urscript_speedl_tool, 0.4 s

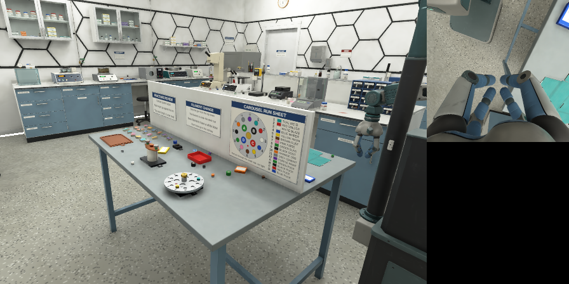R 720 424 1090, 0 100 -1, -23 1 97, 20, tips 0 -20 157, 20 0 157, 0 20 157, -20 0 157. Base. Camera 1407, 1 33 94, 100 -2 0

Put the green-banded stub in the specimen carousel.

speedl(in_tool([-0.067, 0.266, 0.012, 0.00, 0.00, 0.00]), a=5)
rq_move(222)
set_thumb([0.000, 0.000, 0.000])
set_index([0.000, 0.000, 0.000])
set_middle([0.000, 0.000, 0.000])
set_ring([0.000, 0.000, 0.000])
set_base([0.000, 0.000, 0.000])
